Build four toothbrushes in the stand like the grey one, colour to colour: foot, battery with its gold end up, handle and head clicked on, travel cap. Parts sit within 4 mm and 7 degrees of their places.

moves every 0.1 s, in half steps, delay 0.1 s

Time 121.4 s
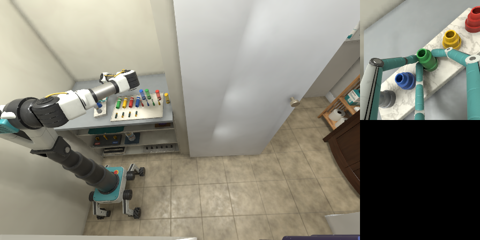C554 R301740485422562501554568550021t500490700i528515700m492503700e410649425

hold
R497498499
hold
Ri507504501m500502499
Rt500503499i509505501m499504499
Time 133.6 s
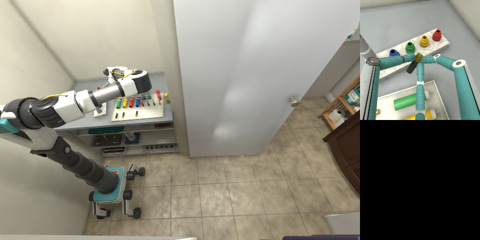C554 R326714492421556527550531581008t500484701i506505700m494504700e432638403

R390516588568482540500
R390524588566488536500
R392532587560492532500e383674528
R397542583549496526500
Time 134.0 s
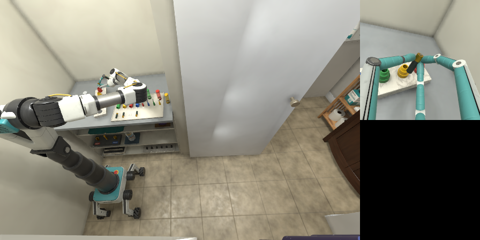C554 R310715506411530534538511592008t500484701i506505700m494504700e422657408

R405550577535498520500
R426556555522500510500
R450552535
R476536515
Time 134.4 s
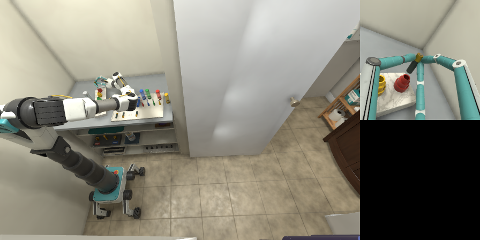C554 R295724519408513536536497593008t500484701i506505700m494504700e398681414

hold
R497504499
hold
hold
hold
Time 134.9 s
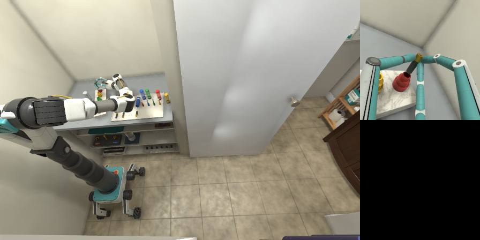C554 R294726520408513537537496593008t500484701i506505700m494504700e395683415

R501504497498502501500
R502512499
R502518499
R499518498
R499512498
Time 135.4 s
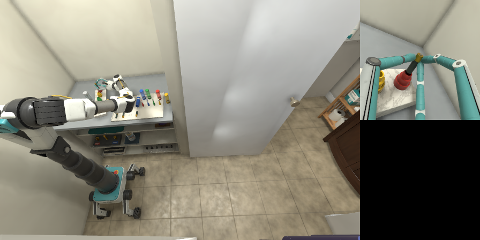C554 R295729520408513538538497593008t500484701i506505700m494504700e394684414

hold
hold
hold
R497506499
R497514497
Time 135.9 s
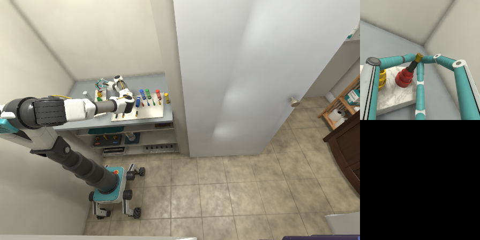C554 R295730520408513538538497593008t500484701i506505700m494504700e393684414

R498522496
R498522496
R498516496
hold
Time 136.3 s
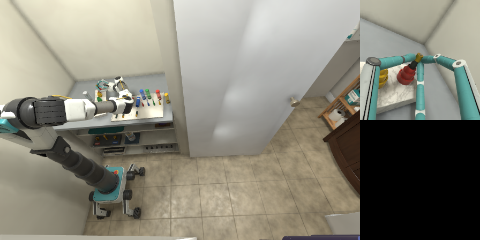C554 R295734520408513538538497593008t500484701i506505700m494504700e391686414

hold
R499498498
hold
hold
Rt500495499i499496500m501498500
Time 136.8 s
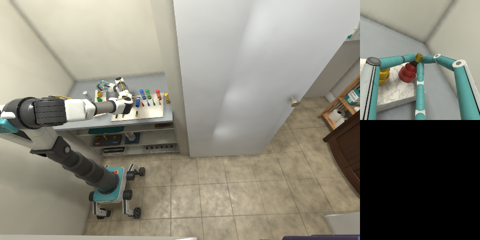C554 R295735520408513538538497593008t500484701i506505700m494504700e390686414

Rt500496498i499495499m501497499
Rt500496498i498494498m502496499
Rt500495499i497495498
Rt500492500i496497498
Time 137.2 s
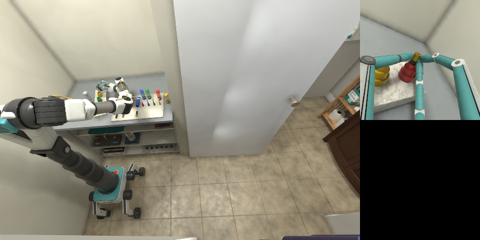C554 R295735520408513538538497593011t500476699i506500699m495501699e390686414

Rt500490501i497500499m501501500
Rt500490501i499503500m500502500
Rt500497500i500503501m500502500
Rt500502500
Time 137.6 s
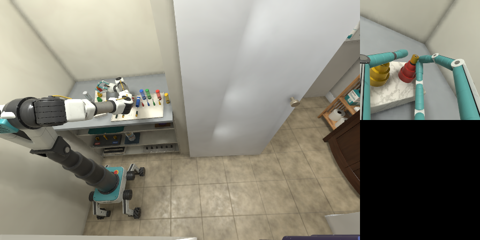C554 R295735520408513538538497593019t500465700i505502699m494503700e390686414

hold
Rt500502500i500501500m501500500
hold
hold
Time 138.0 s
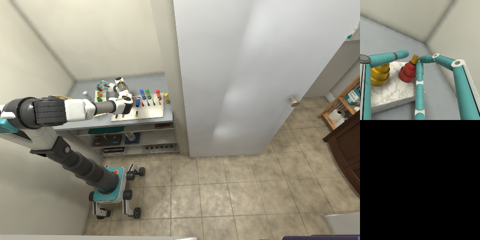C554 R295735520408513538538497593017t500468700i506503700m494503700e390686414

hold
R516474493500498500500
R538450487498496501500
R561424475490488498500
R575408462482478493500
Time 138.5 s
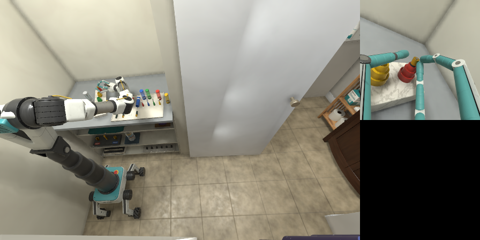C554 R298730519408513537537498593017t500468700i506503700m494503700e397683413

R581404447468470486500
R582406433455470476500
R577418416444474463500
R570432406440480452500
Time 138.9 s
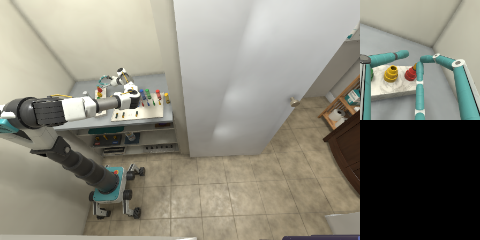C554 R311716509405526519523513596017t500468700i506503700m494503700e412666414

R561448401440492443500
R554464400442502438500
R546478401447512434500
R540488403451520434500
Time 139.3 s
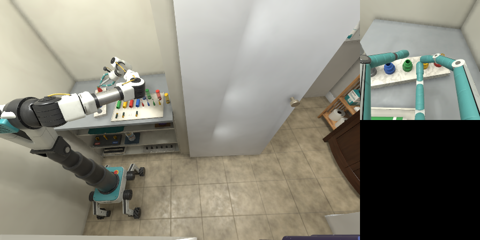C554 R321710494415553502524535590017t500468700i506503700m494503700e422650412

R536498408457530434500
R535506410462538434500
R533516411465544435500
R532524414468550438500
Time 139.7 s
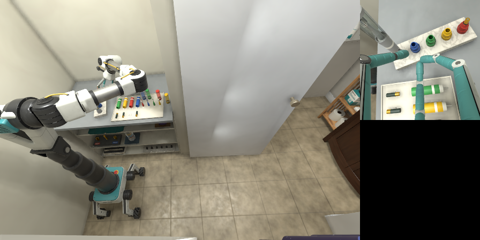C554 R329712478440580495551543575017t500468700i506503700m494503700e427638410

R533534417471556440500
R532542420476560441500
R534552424479564444500e490500513
R534564428483564446500e483506521
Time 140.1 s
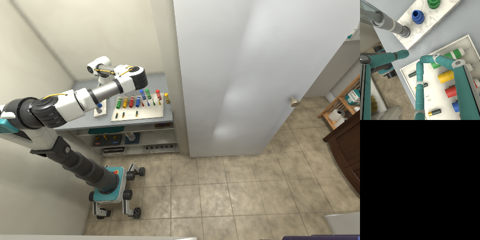C554 R337718464469595493582531548017t500468700i506503700m494503700e428634410

R531578436487564451500
R529586446490558457500
R522582460493542470500
R515570474
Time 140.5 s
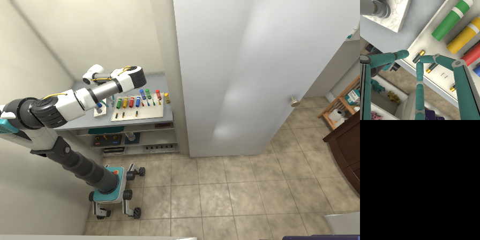C554 R345732453496599490599505509017t500468700i506503700m494503700e423638415

R509546485
R503522492501502497500
hold
R497500497
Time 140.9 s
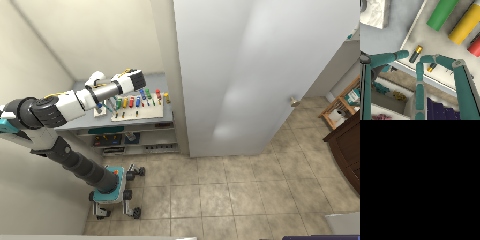C554 R347740450500599490600500503017t500468700i506503700m494503700e423641415

hold
hold
hold
R504512498
R507528501501500502500
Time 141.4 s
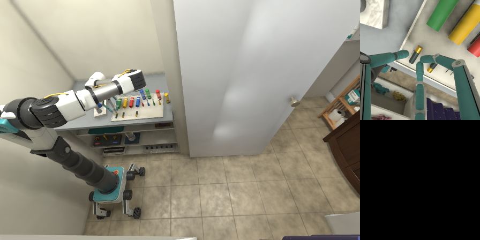C554 R347740450501599490600500503017t500468700i506503700m494503700e423641415

R509544500
R504548500
R501544497
R497536497500500500500
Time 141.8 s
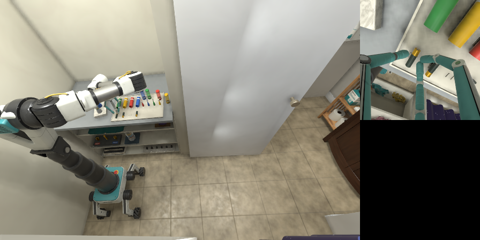C554 R348747450500599490600501503017t500468700i506503700m494503700e422645414

R497522499e498504501
hold
hold
hold
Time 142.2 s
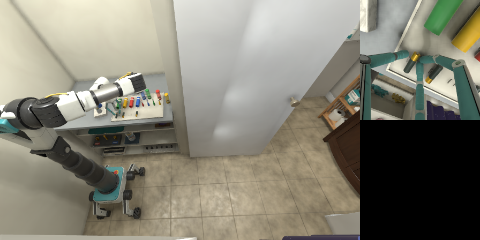C554 R348751451500599490600501503017t500469700i505503699m494503700e422646414

Rt500501499i501500501
hold
R497498497i502499502
R494496496i503500502
R492494497t500499501i504500502
hold
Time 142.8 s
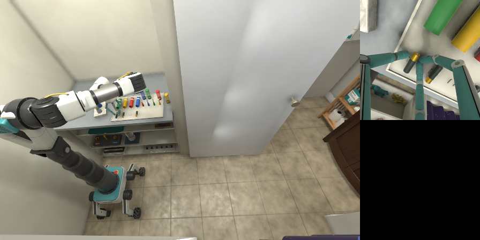C554 R348750451500599490600500503016t500470699i505503700m494503700e421645415

Ri504500501
Ri502500500
Ri500500498
Ri499501498
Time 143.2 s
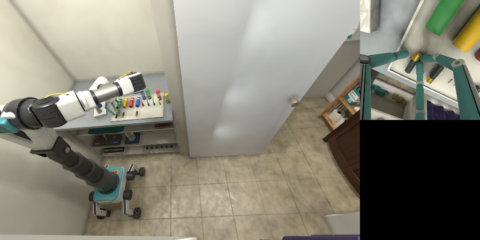C554 R347750451500599490600501503018t500469700i508503701m494503700e421645415

Rt500508500i498500499
Rt500506501
Rt500506501
Rt500507500
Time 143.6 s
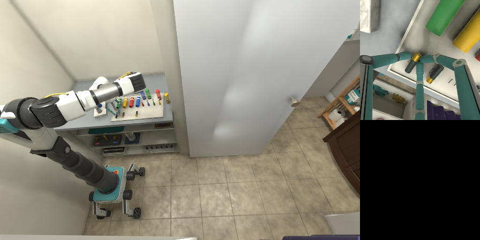C554 R347750451500599490600501503013t500475700i506503699m494503700e421645415

Rt500509500
Rt500509499
Rt500510499i499500501
Rt500512497i498499500
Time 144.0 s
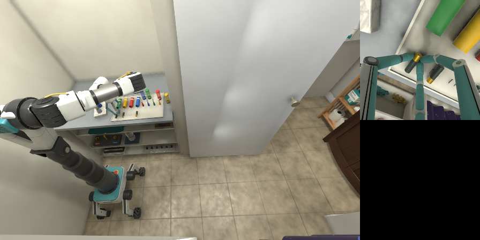C554 R347750451500599490600501503010t500480701i506504699m494504700e421645415

R501498497t500513496i497497500m501499499
Rt500514496i497494499m501497498
Rt500514496i498491499m502494498
Ri498488497m503492497
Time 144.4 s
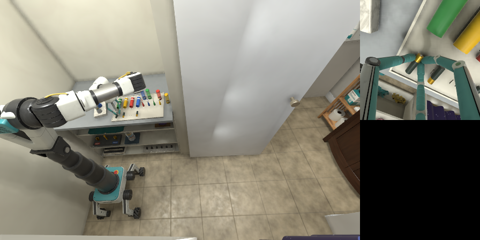C554 R347750451500599490600501503009t500484700i505507701m493506700e421645415

hold
hold
hold
hold
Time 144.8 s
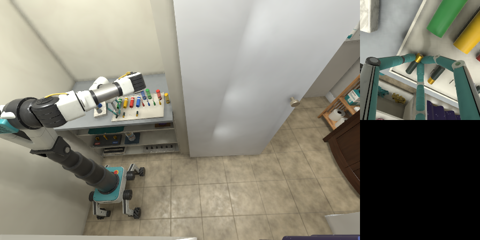C554 R347750450500599490600501503009t500484701i505506700m494505699e421645415

R497486499
R497474499
R497462499
R499460498
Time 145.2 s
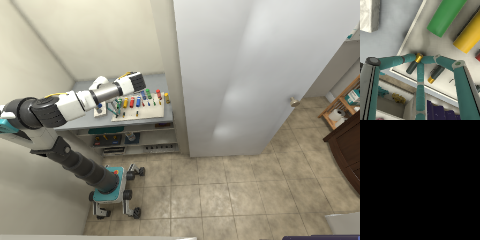C554 R347748451500599490600501503009t500484701i506506700m494505699e422644414

R499470498
hold
hold
hold
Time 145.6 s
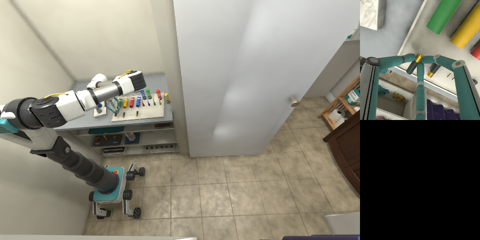C554 R347744451500599490600501503009t500484701i506506700m494505699e423643414

hold
R494474501507496510500
R488452507515490520500
R480426515527482536500
R473412523534476548500
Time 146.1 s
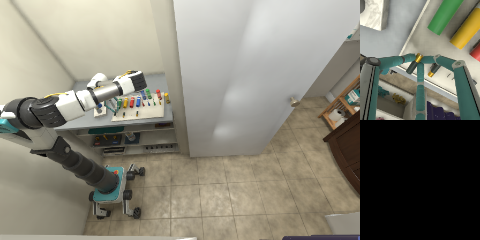C554 R346740452494600494600507506009t500484701i506505700m494505699e427641409

R464408533543472558500
R458412543546468560500
R450424550550466559500
R446434557554466557500e531490436
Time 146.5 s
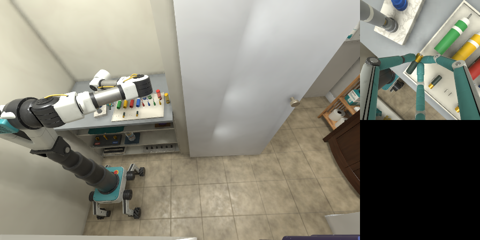C554 R338725459463592513591533526008t500484701i506505700m494505699e437637394

R442444563557466554500e520498456
R440454568560468552500e508504479
R435462575565472548500
R432472578568474544500
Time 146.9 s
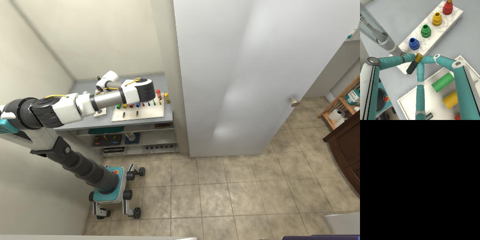C554 R327715471434569529571544555008t500484701i506505700m494505699e439638390

R438484571561482534500
R444492562553488525500
R451498552544494520500e470502557
R450502550542494516500e464498566
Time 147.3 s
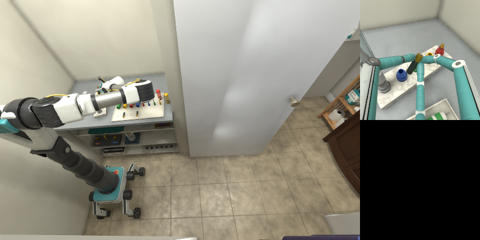C554 R318711482420545539557536574008t500484701i506505700m494505699e436642394

R441516563551496517500e449528573
R426536574563498514500e431574572
R419562575567502512500
R425578568563504509500
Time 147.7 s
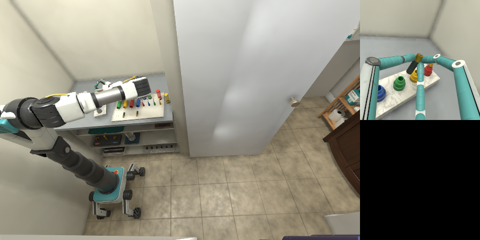C554 R309712494415525546551519584008t500484701i506505700m494505699e428647406

R443578545544504507500
R460566524
R480540509
R491520500504502500500
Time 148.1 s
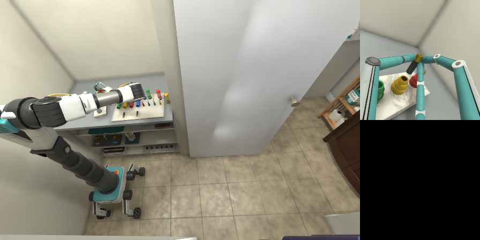C554 R299724504415507552552497585008t500484701i506505700m494505699e413664415

R497504499502502499500
hold
hold
hold
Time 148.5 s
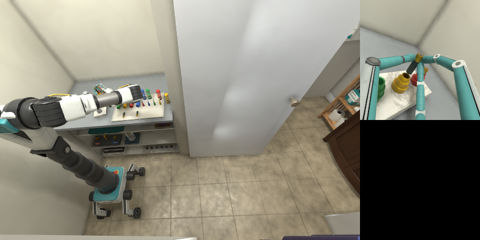C554 R298726504415506553553496585008t500484701i506505700m494505699e412665414

R500508496498500501500
R500516496497500503500
R500522496
R498518496
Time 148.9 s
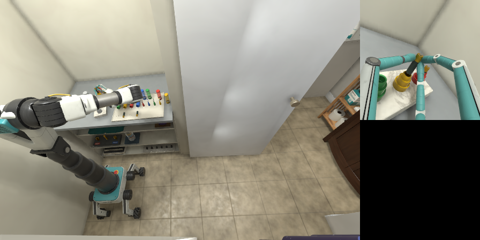C554 R298728504415506553553497585008t500484701i506505700m494505699e412666414

R499512498
hold
hold
hold
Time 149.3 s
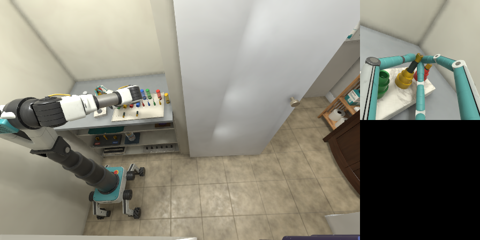C554 R299730504415506553553498585008t500484701i506505700m494505699e410667415

R498508496
R498516496
R498524496
R497524499e484510507
R497518499e488506507
